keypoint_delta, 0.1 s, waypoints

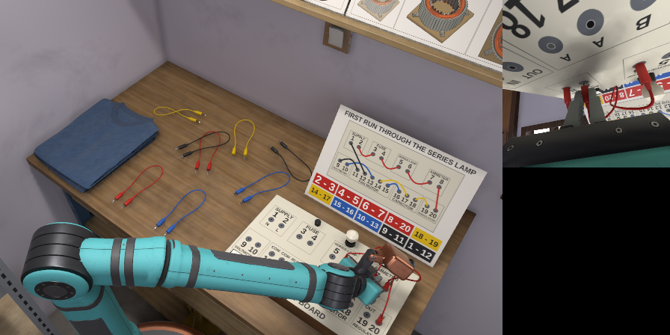R 303 1071 574, 59 66 46, -61 0 79, 11. Camera 1153, 0 75 66, 100 1 0

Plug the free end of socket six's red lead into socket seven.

R501506500495502504500502497
